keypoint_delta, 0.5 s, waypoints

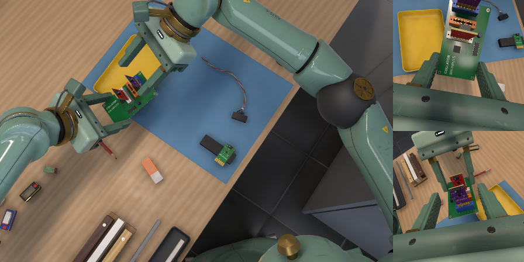R -113 728 279, -63 64 -45, -54 6 84, 60. L -164 809 234, 56 72 41, 58 1 -82, 59. Camera 938, 0 97 23, 100 0 0

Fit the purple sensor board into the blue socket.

R526525529449393470525531477 L500500500494500508506500492
